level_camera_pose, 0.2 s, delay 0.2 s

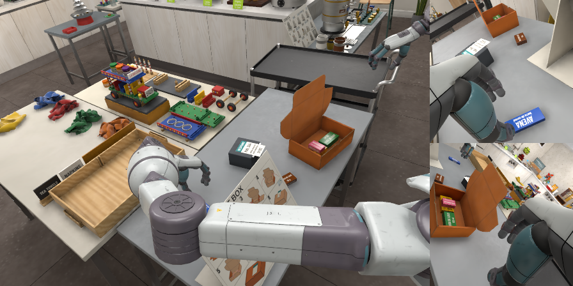R 672 652 1212, -19 97 13, -98 -19 -2, 62, tips 21 17 153, 30 99 154, 6 99 154. L -165 854 772, 11 98 -14, -78 -1 -62, 56, tips 22 -20 153, 30 -96 155, 6 -96 155. Base. Camera 959, -7 64 77, 99 11 0
R668663553481597513402481498062t500500500i500500500m500500500 L459714443511598486422499438056t500500500i500500500m500500500 B500500500

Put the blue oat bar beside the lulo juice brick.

L462726438511598486422499437053t500499500i500502500m500502500
